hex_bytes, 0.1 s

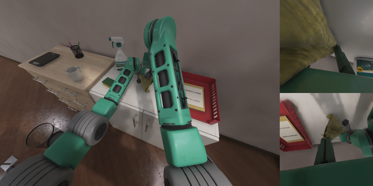R 79 338 392, 8 93 36, -98 0 22, 2. L 17 516 601, 24 79 56, -96 9 28, 54. Base. Head 23 52. Camera 660, 0 79 62, 100 0 0

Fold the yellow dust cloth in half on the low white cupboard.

800800800800800800FFF80880180C8008008007BF800800800800800
